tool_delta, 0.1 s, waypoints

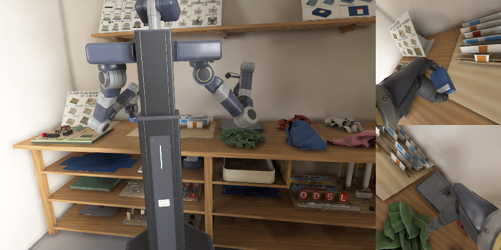R 298 254 1431, 0 100 0, -8 0 100, 96, tips 15 -12 123, 21 106 124, 4 106 125, -13 107 122, -28 104 102. L -371 353 1543, 3 100 7, 54 5 -84, 73, tips 15 -4 125, 24 -91 126, 7 -91 125, -10 -42 56, -22 -42 51. Base. Camera 477, -1 26 97, 100 3 0

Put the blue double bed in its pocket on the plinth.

R499501500500500500500 L474490499501500490486t501479499i498511500m500512499r501501500l501501501 B500500500
